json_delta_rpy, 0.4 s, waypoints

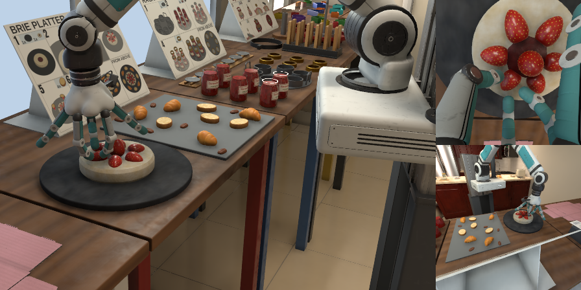R 618 123 934, -6 -6 -100, -43 90 -3, 32, tips 0 -24 147, 108 -35 134, 14 19 147, -14 19 147, -110 -36 131. Camera 211 1123 1413, 13 -91 -40, -99 -16 4

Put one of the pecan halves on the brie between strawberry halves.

{"arm": {"position": {"x": -0.7, "y": 0.1, "z": 42.1}, "rotation": {"roll": 3.4, "pitch": -3.1, "yaw": -0.1}, "thumb": {"thumb_x": 0.0, "thumb_y": 0.1, "thumb_z": 0.0}, "index": {"index_x": 4.0, "index_y": -1.0, "index_z": -4.0}, "middle": {"middle_x": 0.4, "middle_y": 0.4, "middle_z": 0.0}, "ring": {"ring_x": 0.2, "ring_y": 0.0, "ring_z": 0.0}, "little": {"little_x": -3.4, "little_y": -1.0, "little_z": -3.5}}}
